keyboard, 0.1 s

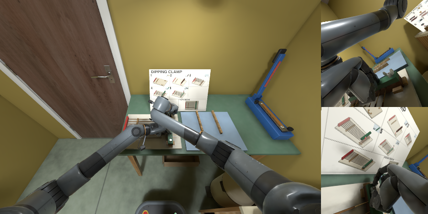R 63 604 496, 0 100 -1, 66 0 75, 5, tips 15 31 108, 25 62 109, 6 44 75, -13 40 66. L 52 598 356, 58 79 20, -75 61 -26, 0, tips 23 -44 81, 24 -50 125, 6 -44 75, -13 -40 67. Base. Head 0 46. Camera 649, 0 73 69, 100 0 0

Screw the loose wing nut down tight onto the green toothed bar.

R> e3 x5
